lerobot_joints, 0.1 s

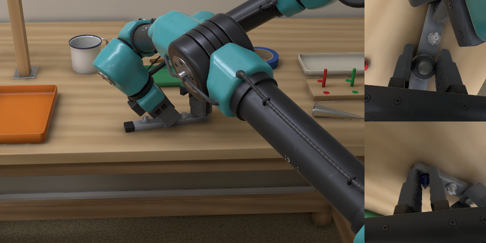R joints -19 65 70 -24 55 -160, 751 -15 32, 0 -1 -100, -26 97 -1, 14. L joints -7 72 46 19 71 -105, 785 54 28, -17 -60 -78, -96 27 0, 33. Camera -192 767 746, 68 -52 -52, -61 -79 0
{"right_j1.pos": -19.3, "right_j2.pos": 65.5, "right_j3.pos": 69.6, "right_j4.pos": -23.7, "right_j5.pos": 54.6, "right_j6.pos": -160.0, "right_grip.pos": 15, "left_j1.pos": -6.9, "left_j2.pos": 71.6, "left_j3.pos": 45.9, "left_j4.pos": 19.1, "left_j5.pos": 71.4, "left_j6.pos": -104.8, "left_grip.pos": 35}

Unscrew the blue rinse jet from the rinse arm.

{"right_j1.pos": -19.3, "right_j2.pos": 65.5, "right_j3.pos": 69.7, "right_j4.pos": -23.8, "right_j5.pos": 54.5, "right_j6.pos": -165.5, "right_grip.pos": 26, "left_j1.pos": -6.9, "left_j2.pos": 71.6, "left_j3.pos": 45.9, "left_j4.pos": 19.1, "left_j5.pos": 71.4, "left_j6.pos": -104.8, "left_grip.pos": 0}
